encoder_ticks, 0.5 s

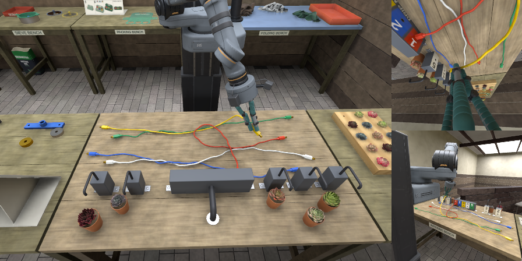R joints 75 -103 57 84 -129 -25 -120, 544 175 171, 21 41 -89, -87 -35 -36, 13. Torso joints 911. Base. Camera 1082 -66 719, -69 2 -72, 3 100 0
2898,873,2700,3003,575,1764,688,13,911,0,0,2048

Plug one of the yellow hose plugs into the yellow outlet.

3010,773,2684,3120,568,2052,686,0,911,0,0,2048
